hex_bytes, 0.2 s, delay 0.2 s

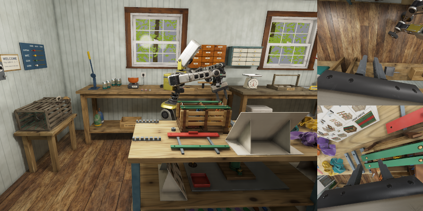R 488 313 1260, 37 93 -3, -92 37 7, 46. L 715 311 1999, 0 100 0, -99 0 15, 19. Base. Camera 1403, 0 28 96, 100 -1 0

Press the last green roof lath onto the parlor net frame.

9D48F087F7FF8E7A2E952800800800800800800D40800800800
